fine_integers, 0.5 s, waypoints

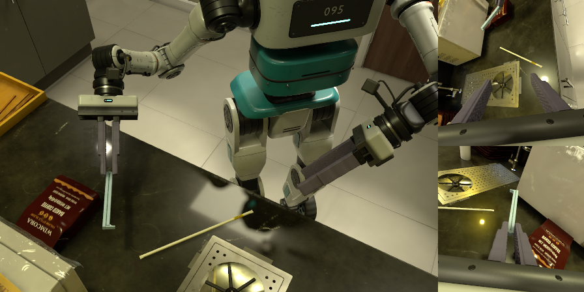R 301 -567 124, 84 -17 -52, -11 -98 15, 13. L 484 -184 193, -4 -77 -64, -71 47 -53, 80. Camera 893 -484 839, -63 18 -76, 27 96 1
30142,-56671,12402,25886,-350,14257,1290,48430,-18437,19305,9574,-23722,10939,7968

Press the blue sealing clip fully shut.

26110,-63725,11254,25345,-5537,13336,1049,48413,-18427,19250,9638,-23706,10973,7968
